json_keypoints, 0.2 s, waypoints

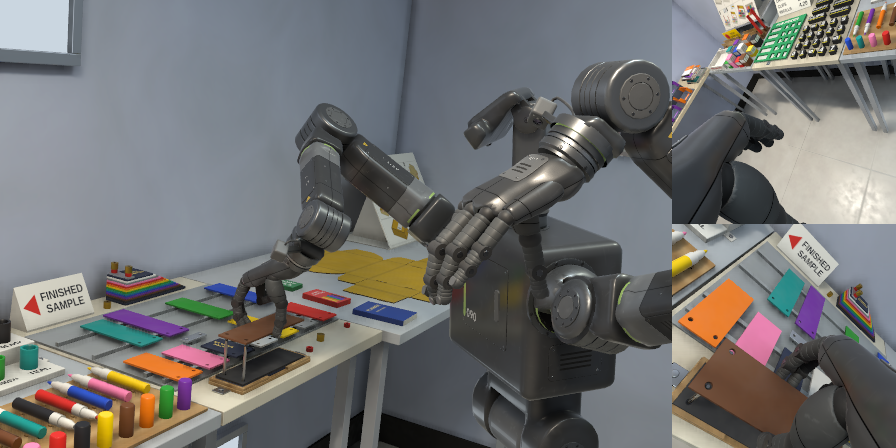R 437 -164 93, -3 -3 -100, 68 -74 0, 53, tips 15 11 125, 24 80 125, 6 79 125, -10 43 56, -22 42 51. L 381 494 354, 0 0 -100, -100 0 0, 96, tips 15 12 123, 21 -106 124, 4 -106 125, -13 -107 122, -28 -104 102. Base. Camera 788 1195 556, -32 -93 -19, -95 31 10
{"right": {"points": [441.3, -160.1, 212.7, 412.6, -137.1, 92.8, 462.2, -191.1, 93.0], "thumb": [15.0, 11.2, 124.5], "index": [23.6, 79.6, 125.3], "middle": [6.3, 79.4, 125.4], "ring": [-10.1, 43.3, 55.8], "little": [-21.9, 41.7, 51.2]}, "left": {"points": [381.3, 494.7, 474.1, 323.2, 494.5, 354.1, 439.2, 494.5, 354.0], "thumb": [15.0, 12.0, 123.1], "index": [21.1, -105.6, 124.2], "middle": [4.0, -106.2, 125.3], "ring": [-12.6, -106.9, 121.5], "little": [-28.2, -104.4, 102.2]}, "base": [0.0, 0.0, 0.000]}

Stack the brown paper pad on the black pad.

{"right": {"points": [441.2, -159.7, 209.1, 417.5, -142.3, 89.1, 457.0, -185.3, 89.3], "thumb": [15.9, 24.5, 123.4], "index": [23.5, 72.8, 125.1], "middle": [6.0, 71.4, 124.0], "ring": [-10.4, 42.8, 55.9], "little": [-21.4, 41.2, 51.6]}, "left": {"points": [381.4, 494.9, 473.9, 323.4, 494.7, 353.9, 439.4, 494.7, 353.8]}}
